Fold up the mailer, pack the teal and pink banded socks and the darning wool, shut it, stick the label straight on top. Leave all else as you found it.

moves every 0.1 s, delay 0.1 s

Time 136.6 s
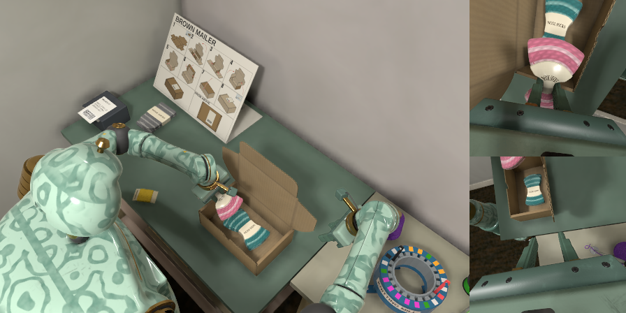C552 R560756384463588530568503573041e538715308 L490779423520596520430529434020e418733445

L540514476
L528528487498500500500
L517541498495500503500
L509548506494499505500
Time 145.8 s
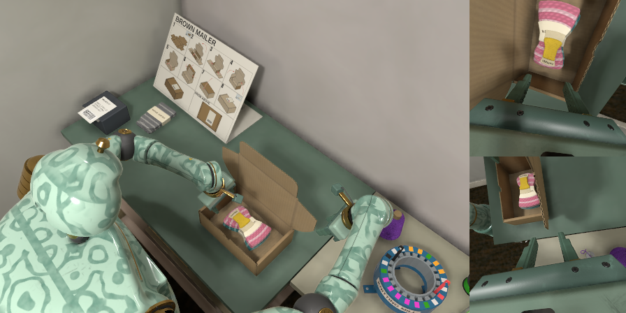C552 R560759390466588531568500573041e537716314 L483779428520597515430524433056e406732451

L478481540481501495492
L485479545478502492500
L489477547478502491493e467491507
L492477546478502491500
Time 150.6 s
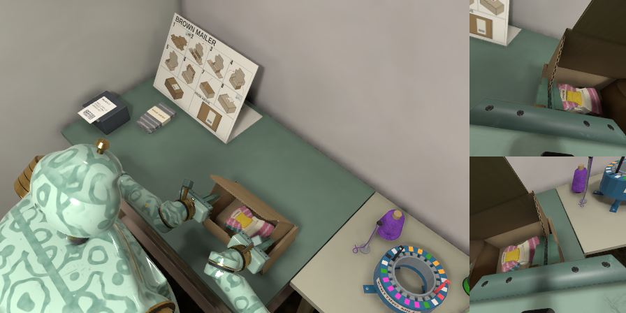C552 R522776388563550559567503426003e524746293 L483780431563544563572497430003e388753437

hold
R501500499499501500515
hold
hold
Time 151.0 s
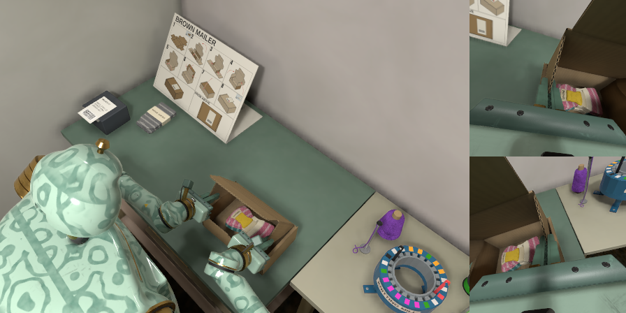C552 R523776387564550559566502425018e524746292 L483780431563544564572497431003e388753437

hold
R498499500
R493495494
R487490489e498502496
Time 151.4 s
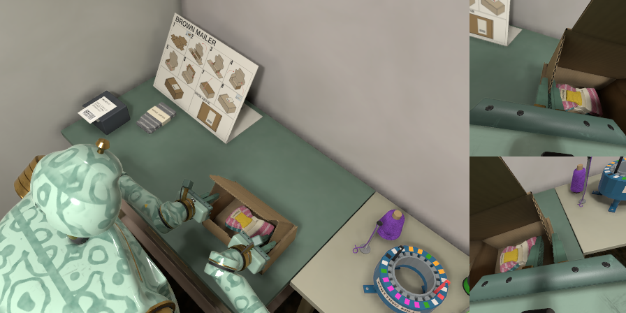C552 R521775386564550558566502425018e523746292 L483780431563544564572497431003e388753437

R485488486e497503495
R489487486500500500504e498502492
R507485482498497500500e510486480
R526481479495493499512e524465469
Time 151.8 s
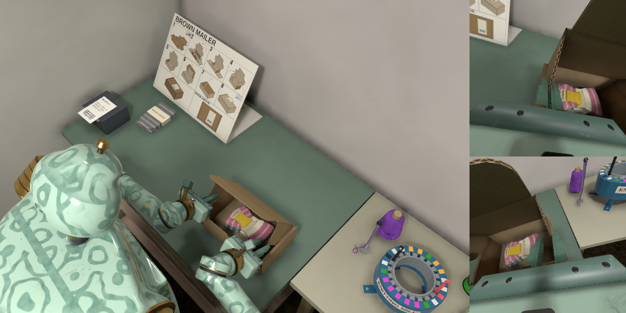C552 R517770381563551558567502426022e524744287 L483780431563544564572497431003e388753437

R529468490489484497500e532448475
R523455503483475496513
R518450510480472496500
R516450511480472496511
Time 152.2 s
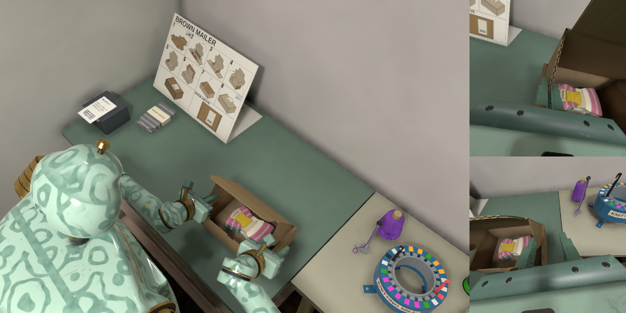C552 R529754377548560564585486449047e537720279 L483780431563544564572497431003e388753437

R513458512480471498500
R507469515479471501508
R499483518476472505500
R493494519473472509509
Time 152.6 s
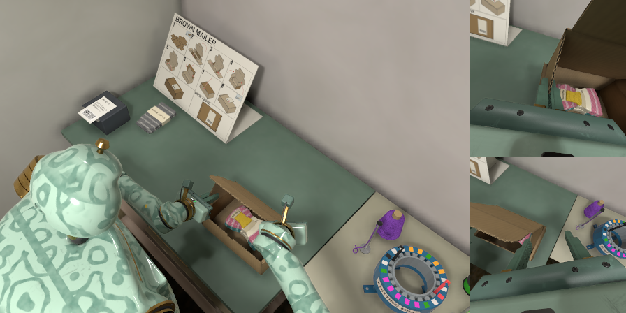C552 R533738383522579557597476495066e542702286 L483780431563544564572497431003e388753437

R490499520473472510500 L499503502
R489500520473472510508
R489501519472472510500
R490500518473473510508
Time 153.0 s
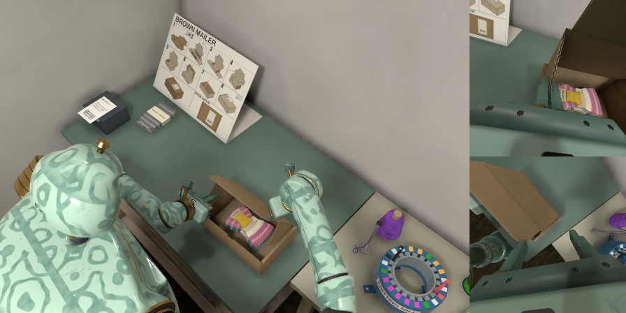C552 R530737392491597522591499542083e540694312 L483780431563544564572497431003e388753437

R491499517475475509500
R492499515477476508500
R488503517483483505500
R481510522492493502500
